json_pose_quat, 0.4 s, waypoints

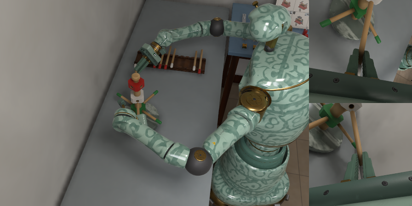R 672 127 190, 27 88 -40, 43 26 87, 10. L 510 412 190, 7 -54 -84, -82 -50 26, 10. Base. Camera 106 1034 1232, 30 -56 -77, -89 -45 -1
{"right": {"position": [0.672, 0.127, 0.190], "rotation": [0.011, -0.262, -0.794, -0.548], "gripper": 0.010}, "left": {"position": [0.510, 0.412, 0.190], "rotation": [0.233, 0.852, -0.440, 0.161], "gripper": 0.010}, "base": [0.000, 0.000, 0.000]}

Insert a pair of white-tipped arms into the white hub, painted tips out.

{"right": {"position": [0.664, 0.140, 0.190], "rotation": [0.012, -0.262, -0.794, -0.548], "gripper": 0.000}, "left": {"position": [0.516, 0.402, 0.189], "rotation": [0.233, 0.852, -0.441, 0.161], "gripper": 0.000}, "base": [0.000, 0.000, -0.001]}
